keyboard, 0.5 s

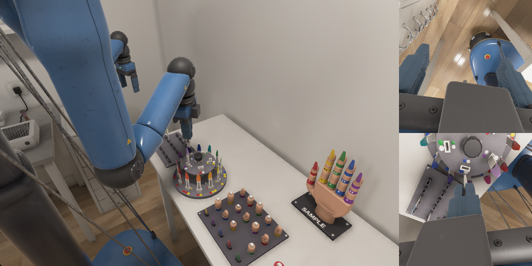R -64 455 635, 0 100 1, -30 1 -95, 2. L -370 461 1067, 0 100 0, 76 0 -65, 94. Base. Camera 634, -3 58 81, 100 5 0

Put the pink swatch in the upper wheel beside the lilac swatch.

R> d35 f26 s61 q25 x2
